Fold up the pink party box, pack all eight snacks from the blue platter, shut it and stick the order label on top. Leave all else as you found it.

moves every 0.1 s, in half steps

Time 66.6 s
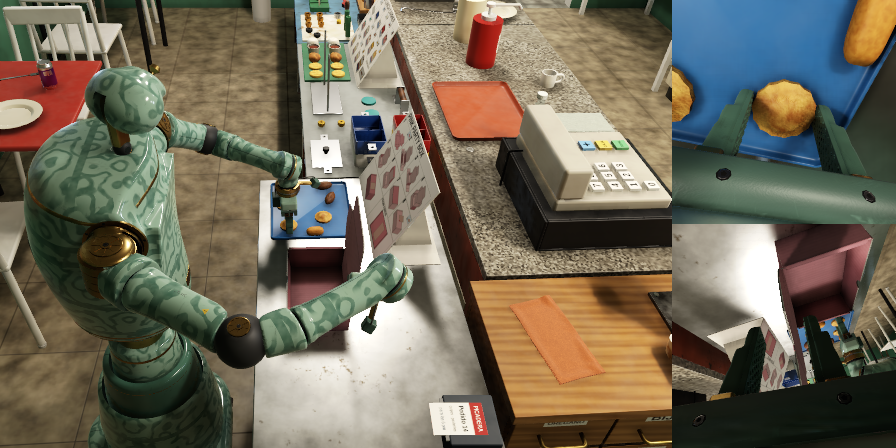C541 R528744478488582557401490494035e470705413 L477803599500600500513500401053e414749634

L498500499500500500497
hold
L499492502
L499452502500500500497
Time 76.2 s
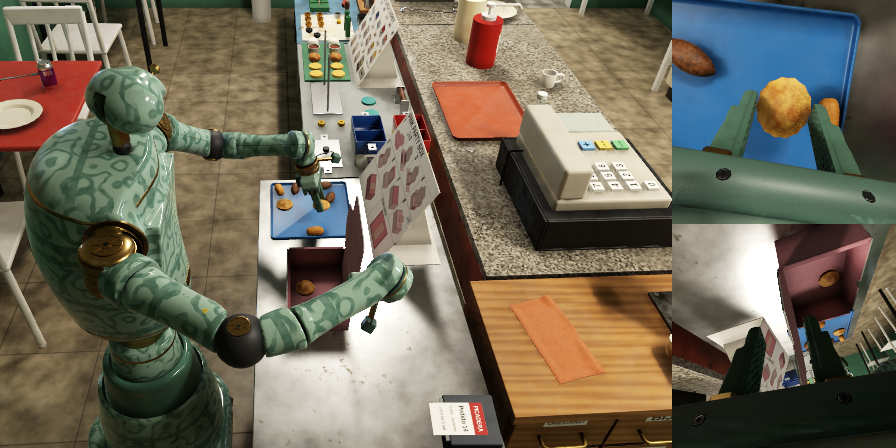C541 R528744479488582557401490494035e470705413 L501786604527596498494500400046e420752630

L505448402500508500500e551500469
L507458399500510500500e553500463
L508470395500510500497
L506482394500510500500
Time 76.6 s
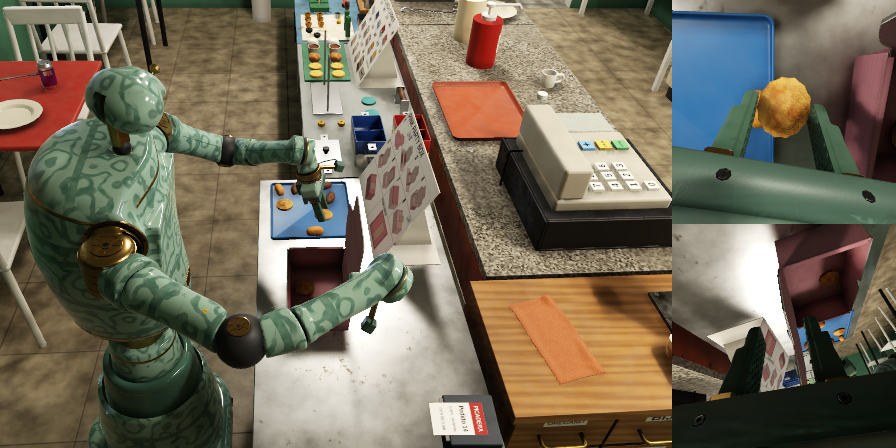C541 R528744479488582557401490494035e470705413 L504778582527596497488500401045e431751622

L506490392500510500500
L501496392500508500500e545510439
L494502393e538514434
L490508395498502499500e531514435
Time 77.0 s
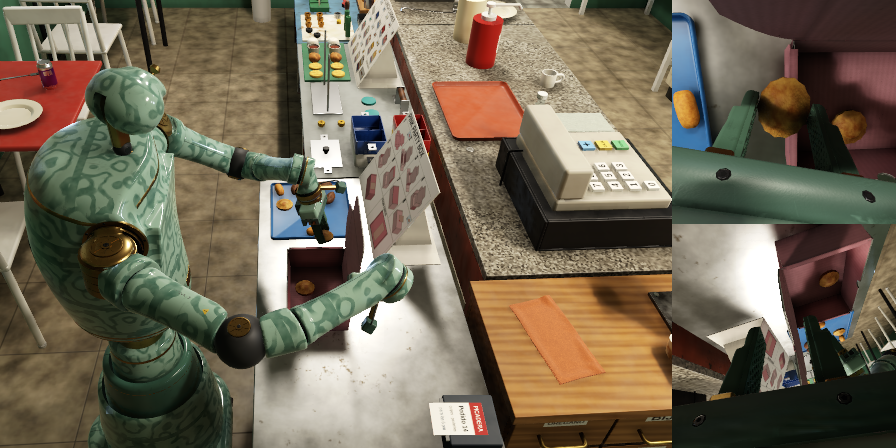C541 R528744479488582557401490494035e470705413 L504778561527596496483501401044e442753610

L494524411498502499497e518518440
L498544430e502524445
L507568459e486530460
L511586481e476532475
